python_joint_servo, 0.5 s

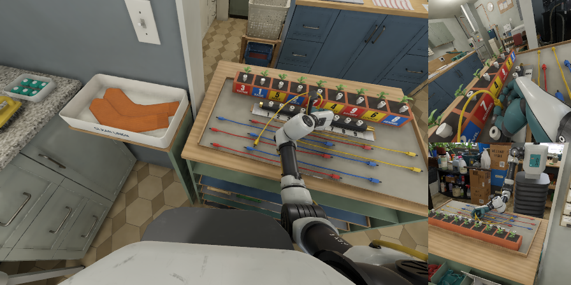R joints 20 6 69 -57 -51 144, 609 -394 66, 86 -15 -49, -16 -99 3, 3, tips 19 33 108, 19 56 109, 7 45 62, -10 43 56, -22 41 51. Torso joints 384. Base. Head 3 57. Camera 67 2 632, 53 3 -85, 6 -100 0
arm.servo_j([0.346, 0.108, 1.200, -0.997, -0.887, 2.507])
arm.gripper.move(0.003)
arm.move_thumb(0.019, 0.033, 0.108)
arm.move_index(0.019, 0.056, 0.109)
arm.move_middle(0.007, 0.045, 0.062)
arm.move_ring(-0.010, 0.043, 0.056)
arm.move_little(-0.022, 0.041, 0.051)
torso.move(0.384)
base.move(0.000, 0.000, 0.000)
head.move(0.057, 0.994)

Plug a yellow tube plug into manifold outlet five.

arm.servo_j([0.344, 0.107, 1.206, -0.989, -0.893, 2.494])
arm.gripper.move(0.000)
arm.move_thumb(0.019, 0.039, 0.105)
arm.move_index(0.020, 0.049, 0.106)
arm.move_middle(0.007, 0.045, 0.063)
arm.move_ring(-0.011, 0.044, 0.055)
arm.move_little(-0.021, 0.041, 0.051)
